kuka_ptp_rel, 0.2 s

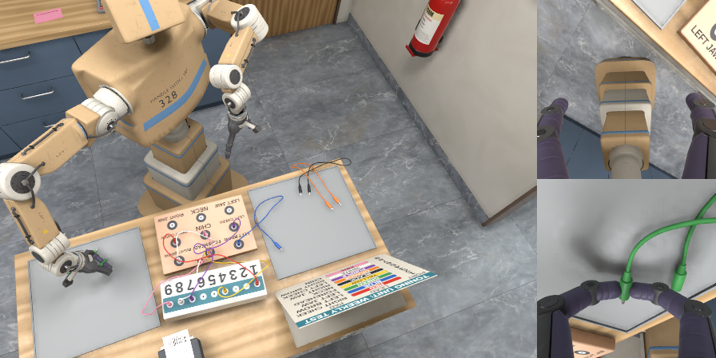R joints -3 110 -57 92 -25 37 -80, 156 -588 18, 3 33 -94, -99 11 0, 6, tips 0 -13 129, 0 10 129. L joints 118 -14 -103 78 -76 29 -87, 347 -19 188, 0 0 -100, 0 -100 0, 126, tips 0 75 146, 0 -74 147. Torso joints 530. Base. Camera 786 -650 1310, -21 43 -88, 87 50 3

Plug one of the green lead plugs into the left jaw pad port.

R: PTP_REL {A1 3.65, A2 3.68, A3 -0.28, A4 -0.51, A5 -4.32, A6 7.09, A7 11.19}
R: GRIP(0.0)
R: SET_thumb({thumb_x 0.0, thumb_y -4.6, thumb_z 2.4})
R: SET_index({index_x 0.0, index_y 6.6, index_z 4.3})
L: PTP_REL {A1 -0.02, A2 0.07, A3 0.02, A4 0.08, A5 0.01, A6 -0.04, A7 0.02}
